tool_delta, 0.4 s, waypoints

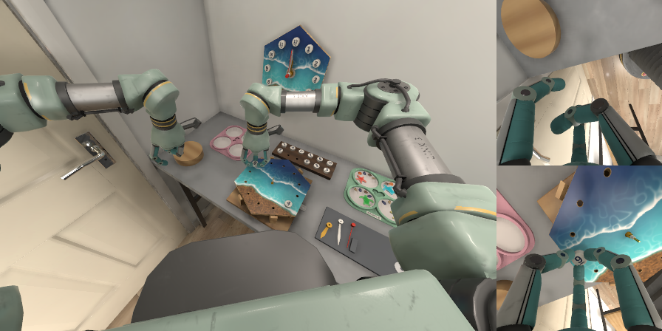R 27 460 412, 0 100 0, -6 0 -100, 17, tips 0 -16 146, 14 8 146, -15 8 146. L -247 408 383, -18 98 7, 91 19 -36, 46, tips 0 -28 102, 28 -16 147, -28 -16 147. Base. Camera 559, 0 76 65, 100 0 0

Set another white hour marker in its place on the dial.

R473516510500499512485t500510495i486493492m513493493 L500500500500500500501t500500499i500500500m500499500 B500500500
